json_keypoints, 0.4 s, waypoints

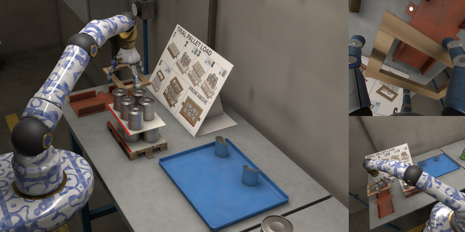R 532 415 96, -1 -1 -100, 0 100 -1, 142, tips 0 -88 144, 68 39 146, -73 41 145. Base. Camera -111 -1189 1048, 39 74 -55, 89 -46 1
{"arm": {"points": [533.4, 416.1, 216.1, 532.8, 334.4, 96.5, 532.2, 496.5, 95.6], "thumb": [0.0, -87.9, 143.9], "index": [68.0, 38.8, 146.2], "middle": [-72.7, 41.2, 144.7]}, "base": [0.0, 0.0, 0.000]}

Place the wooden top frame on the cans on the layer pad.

{"arm": {"points": [529.3, 402.7, 272.0, 528.7, 321.1, 152.4, 528.1, 483.2, 151.6], "thumb": [0.0, -88.0, 143.8], "index": [64.3, 38.5, 147.0], "middle": [-69.7, 41.0, 145.8]}, "base": [0.0, 0.2, 0.000]}
